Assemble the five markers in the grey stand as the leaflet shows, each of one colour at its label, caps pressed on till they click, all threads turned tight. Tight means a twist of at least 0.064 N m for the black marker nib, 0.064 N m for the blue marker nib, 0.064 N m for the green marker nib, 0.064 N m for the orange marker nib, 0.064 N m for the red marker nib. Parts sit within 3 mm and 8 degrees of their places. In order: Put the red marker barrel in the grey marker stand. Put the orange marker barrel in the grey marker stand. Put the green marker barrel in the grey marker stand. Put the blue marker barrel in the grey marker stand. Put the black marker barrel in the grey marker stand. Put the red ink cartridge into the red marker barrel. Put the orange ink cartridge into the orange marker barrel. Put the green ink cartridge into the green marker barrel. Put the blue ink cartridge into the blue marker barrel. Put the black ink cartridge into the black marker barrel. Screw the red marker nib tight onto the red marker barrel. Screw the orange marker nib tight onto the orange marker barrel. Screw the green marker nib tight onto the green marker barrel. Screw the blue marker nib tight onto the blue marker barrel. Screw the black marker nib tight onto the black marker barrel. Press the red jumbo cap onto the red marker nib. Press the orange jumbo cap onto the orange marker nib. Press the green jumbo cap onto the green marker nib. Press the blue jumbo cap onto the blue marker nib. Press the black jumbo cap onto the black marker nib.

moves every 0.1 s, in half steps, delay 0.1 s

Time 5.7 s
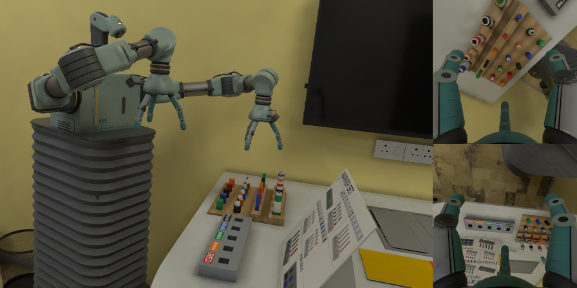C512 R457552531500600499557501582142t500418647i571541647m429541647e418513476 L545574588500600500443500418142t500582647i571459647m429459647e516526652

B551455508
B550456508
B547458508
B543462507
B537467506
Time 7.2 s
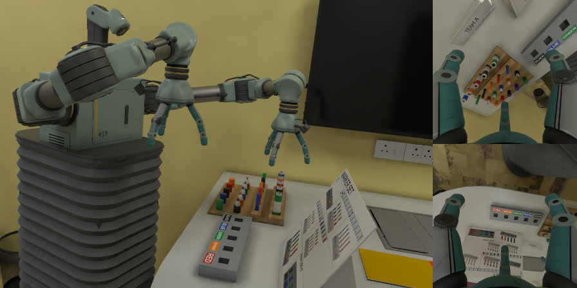C512 R472552487500600499554501584142t500418647i571541647m429541647e435513431 L557574548500600500447500415142t500582647i571459647m429459647e526526610

hold
hold
hold
R498494499 L496492499
R499484498e500488500 L496484499e502488492
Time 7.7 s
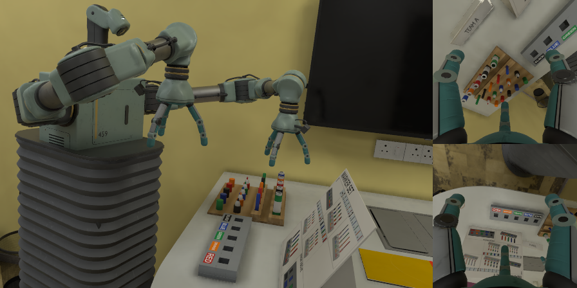C512 R472552487500600499554501584142t500418647i571541647m429541647e435513431 L557574548500600500447500415142t500582647i571459647m429459647e526526610

R497472497e501474498 L497470497e502474492
R496456499e501460498 L498456499e502458494
R496446501e500450500 L496446499e502450492
R496438501e499444502 L496438501e500444492
R496438501e499444502 L496436501e500446492
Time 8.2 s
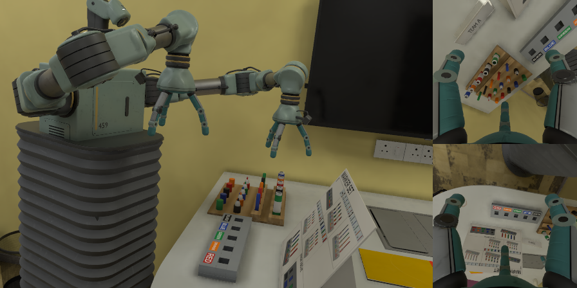C512 R472542486500600499554501584142t500418647i571541647m429541647e435503431 L557564548500600500447500415142t500582647i571459647m429459647e526516610

R496444499e500448500 L498442499e502448492
R496448499e500452500 L498446499e502452492
R498452499e501454498 L498452499e502454492
R496452499e501454498 L496450499e502454492
R496448499e500450500 L496446499e502450492
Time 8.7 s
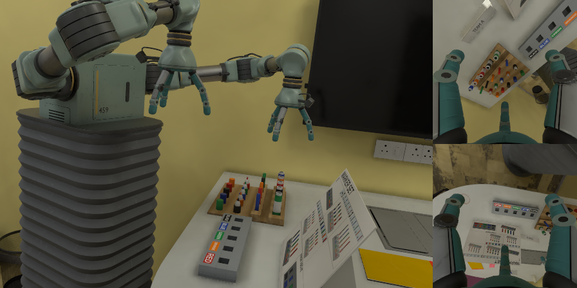C512 R472530486500600499554501584142t500418647i571541647m429541647e435491431 L557552548500600500447500415142t500582647i571459647m429459647e526505610

R496448499e500452500 L496446499e502450492
R496448501e502454501 L496448499e502452492
R496450501e502456501 L496450499e502454492
R496452499e502454501 L496450499e502454492
R498452499e501454498 L496450501e502454494
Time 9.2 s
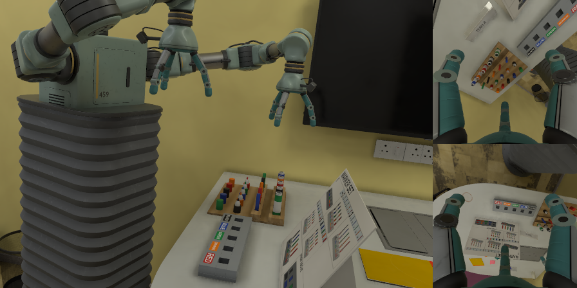C512 R472518486500600499554501584142t500418647i571541647m429541647e435480431 L557541548500600500447500415142t500582647i571459647m429459647e526493610

R496450499e501452498 L496448501e502452494
R496448501e500450500 L496446501e502450492
R496450499e500454500 L496450499e502452492
R496458499e502460499 L496458499e502458492
R496472499e503472497 L496470499e504470493
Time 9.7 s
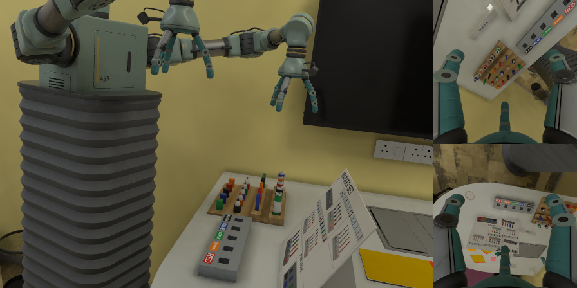C512 R472507486500600499554501584142t500418647i571541647m429541647e435469431 L557530548500600500447500415142t500582647i571459647m429459647e526482610

Le505486491
hold
hold
hold
hold
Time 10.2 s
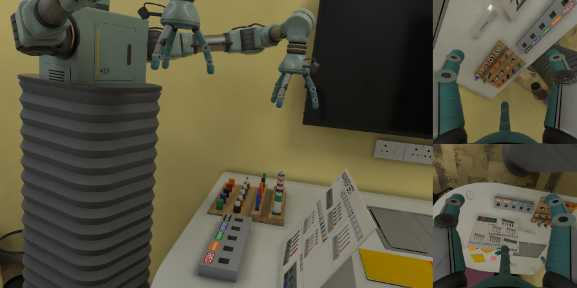C512 R472506486500600499554501584142t500418647i571541647m429541647e435467430 L557528548500600500447500415142t500582647i571459647m429459647e526480610

R496494501
hold
hold
hold
L498496499
hold
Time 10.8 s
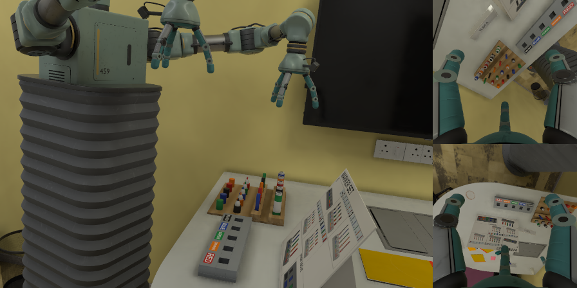C512 R472506486500600499554501584142t500418647i571541647m429541647e435467431 L557528548500600500447500415142t500582647i571459647m429459647e526480610

hold
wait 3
R481498474 L496478501t500496500i496502500m504502500
R465498450 L497464503t500488500i489506500m511506500
R454496430 L501468519500502500500t500488500m510506500
R450496429 L504492537t500490500i491506500m509506500
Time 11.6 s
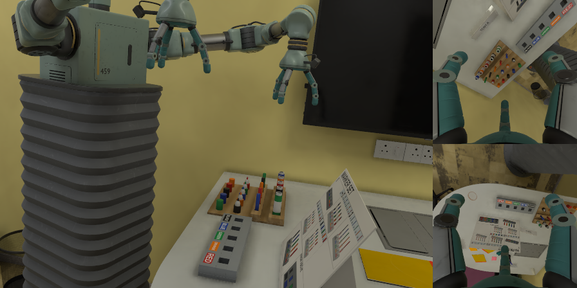C512 R468506479500600499554500584142t500418647i571541647m429541647e428467425 L558524549500600500446500416128t500572647i562464647m438464647e526478611

R452498430 L508528552t500493500i491506500m509506500
R454498435 L509556555500502500500t500494500i490506500m510506500
R456498435 L510574553t500495500i490505500m510505500
R455498433 L509578548t500494500i490505500m510505500
R454498430 L509580546t500493500i490506500m510505500
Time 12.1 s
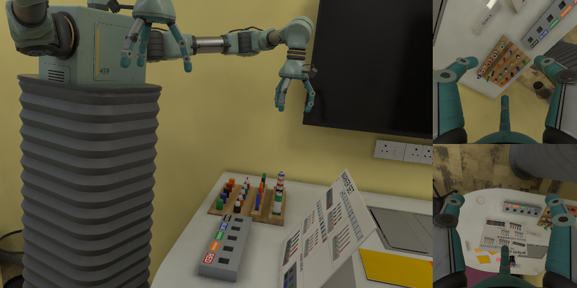C512 R458506464500600500554500584142t500418647i571541647m429541647e410468416 L560536560499600500445500416101t500562647i549472647m451472647e524485620

R454498430 L507578546501502498500t500492500i490506500m510506500
R454498430 L507578546t500492500i490506500m510506500
R456498437 L506576545t500492500i490506500m510506500
R469498458 L507578546500502500500t500492500i490506500m510506500
L509578548t500492500i489506500m511506500
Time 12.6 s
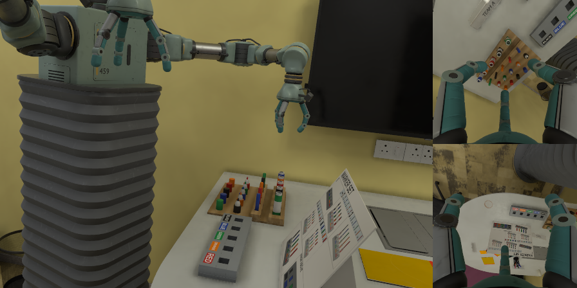C512 R448506449500600500554500584142t500418647i571541647m429541647e393469411 L563555571500600500444500417071t500550647i535480647m465480647e521494628

L509580548500502500500t500489500i495503500m505503500
R499496502 L509580548t500488500i495503500m505503500
L509578546498502499500t500488500
L509578546t500497499i495503499m505503499
L507576548501502498500t500490496i485509494m515509494
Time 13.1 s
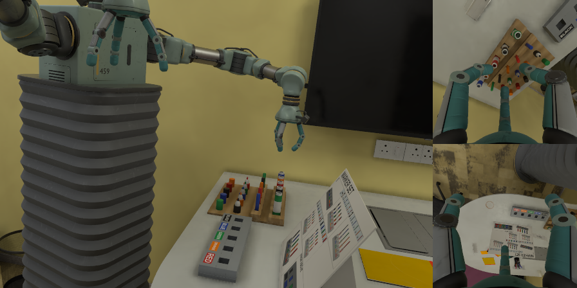C512 R448506448500600500554501584142t500418647i571541647m429541647e393469411 L566574582499600500443499418049t500535647i527485647m473484647e518502633

L506578545t500497499i497502499m503502499
L506578543501502498500t500489498i491505497m509505497
L509578542t500500502i508495503m492495503
L508574538500502500500m493496502
L505570533
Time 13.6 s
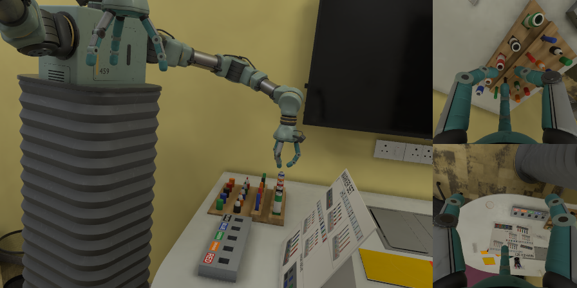C512 R448506448500600499554501584142t500418647i571541647m429541647e393469411 L568593592500600500442500419039t500529646i523487646m477487646e516510634

L502556521500502500500
L500542513
L498522506
hold
hold
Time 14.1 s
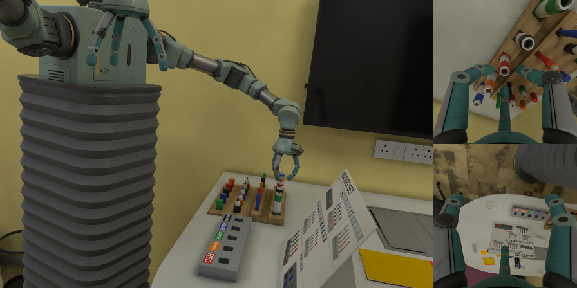C512 R448506448500600499554501584142t500418647i571541647m429541647e393469411 L569603595500600500441500419045t500531647i526485647m474485646e516514633

hold
hold
hold
R496498499 L496494499
R494496498 L496492499
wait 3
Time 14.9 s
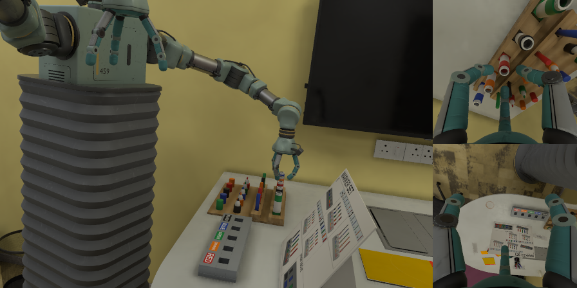C512 R448506448500600499554501584142t500418647i571541647m429541647e392469411 L568602595500600500441500419045t500531647i527485647m474485646e516514633

hold
L498514499t500495500i496503500m504502500
L500532500
L498550501t500495500i495503500m504502500
L498554499t500495500i495502500m504502500
L498548501t500495500i495502500m504502500
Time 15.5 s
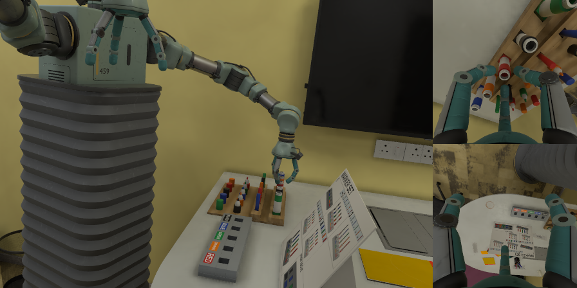C512 R448506448500600499554501584142t500418647i571541647m429541647e392469411 L569609595500600500441500419036t500526647i522487647m477487646e517518630

L498534499t500495500i495503500m504502500
L498516501t500495500i495503500m504503500
R496498501 L496504499t500495500i495503500m504503500
Lt500495500i495503500m504503500
Lt500501500i499500500m504502500
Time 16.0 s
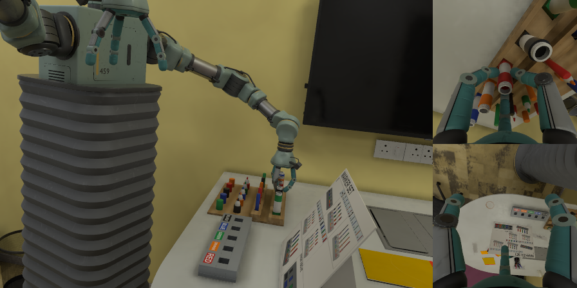C512 R448506448500600499554501584142t500418647i571541647m429541647e392469411 L569615595500600500441500419023t500519647i516490647m482490647e517521628

Lt500496498i494504497m505503498
L498494499t500490495i487508492m512507493
L498474499t500485493i481511489m517510490
L498446499t500488495i485509492m513507493
L498412501i486509492
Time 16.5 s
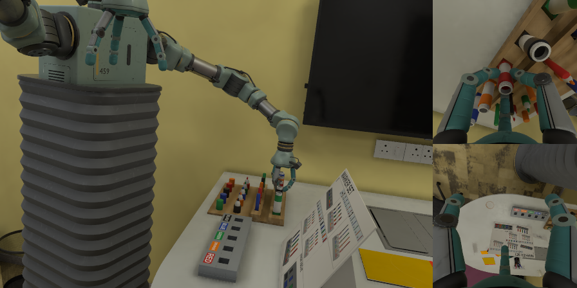C512 R448506448500600499554501584142t500418647i571541647m429541647e392469411 L569613595500600500441500419019t500518646i515491646m484491646e517519630

L495390496
L489382482
L480388463t500488494m513508493
L466418432t500486493i484511490m515509491
L455452404t500487494i486510492m513508493
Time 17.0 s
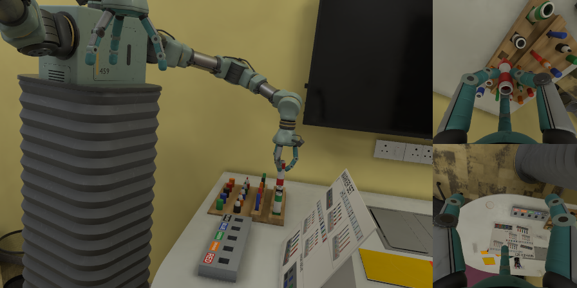C512 R448506448500600499554501584142t500418647i571541647m429541647e392469411 L567589591500600500441500419019t500518646i515491646m484491646e516507635

L446486384500502500500t500489495i487509493m512508494
L445504380
L443512381
L442514383
L442514383
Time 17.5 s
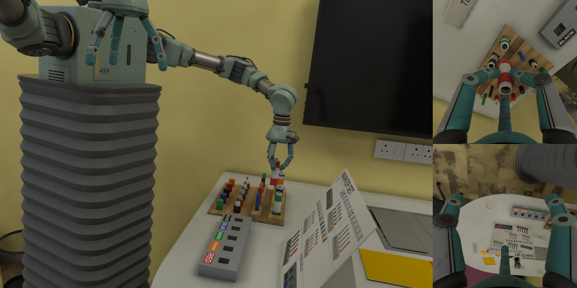C512 R448506448500600500554501584142t500418647i571541647m429541647e392469411 L555588565500600500441500420019t500518646i515491646m484491646e522510623

L445514382
L445514382
L445514382
L445514382
L445514382
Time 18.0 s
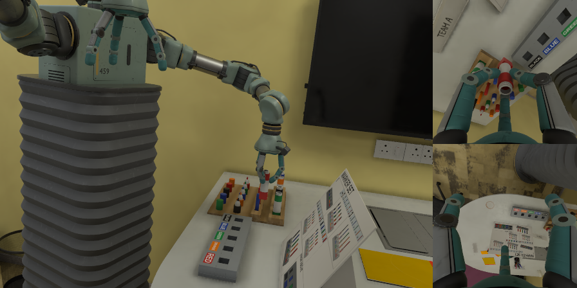C512 R448506448500600499554501584142t500418647i571541647m429541647e392469411 L542592538500600500441500419019t500518646i515491646m484491646e526516602

L445514382
L444514384
L444514384
L444514384i487510493m512509493
L444514384
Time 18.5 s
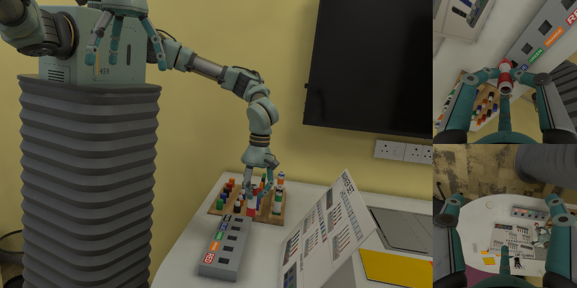C512 R448506448500600499554501584142t500418647i571541647m429541647e392469411 L530596510500600500441500419019t500518646i515491646m484491646e524521576

L444514384
L446514384498500499500
L446516386
L450520394e438524390
L454524407t500487494i487511492
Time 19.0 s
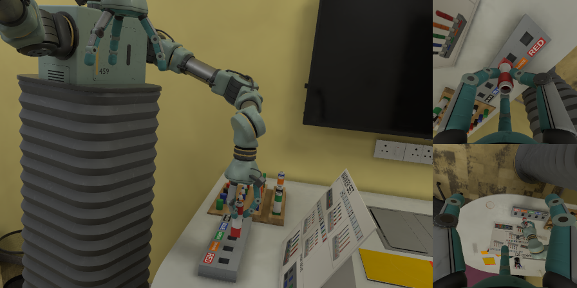C512 R448506448500600500554501584142t500418647i571541647m429541647e392469411 L517600483500600500441500419019t500518646i515491647m484491646e514525549

L466530432t500486493i485512490m514510491
L479530458t500484492i483513489m516511490
L490522483t500486493i485512490m514510491
Lt500488495i488510493m511508494
hold
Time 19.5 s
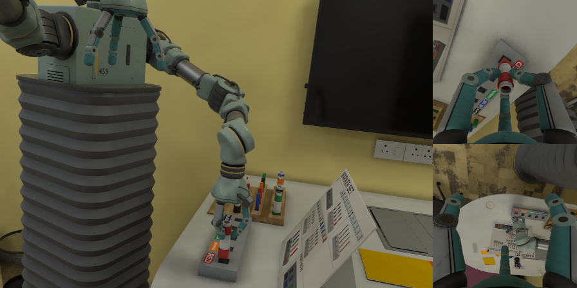C512 R448506448500600500554500584142t500418647i571541647m429541647e393469411 L511607470500600500441500419019t500518646i515492646m485491646e505529538

hold
Lt500487494
L498496501
hold
L499498504498498501500
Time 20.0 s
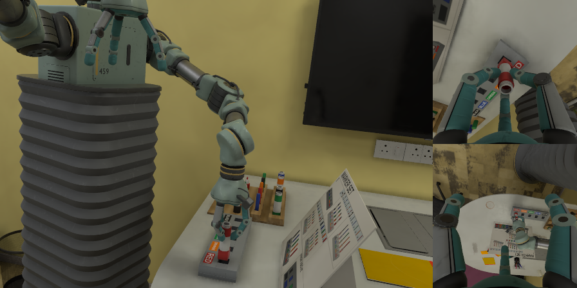C512 R448506448500600500554500584142t500418647i571541647m429541647e392469411 L511607470500600500441500420019t500518647i515492646m485491646e505529538

L502502509493494502500
L504506509491492502500m510509494
L502510507
L500510506
L499510504
